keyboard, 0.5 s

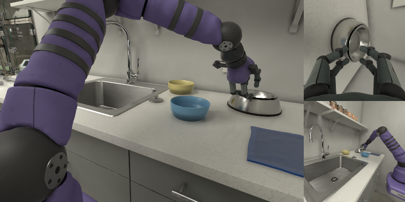R 348 144 590, 60 66 44, 53 -75 40, 27, tips 19 -22 147, 18 21 147, -18 21 147, -18 -22 147. Camera 1145, 0 32 95, 100 -1 0

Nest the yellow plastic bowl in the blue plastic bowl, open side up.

> a2 r8 s2 z3 ring 0 1 0
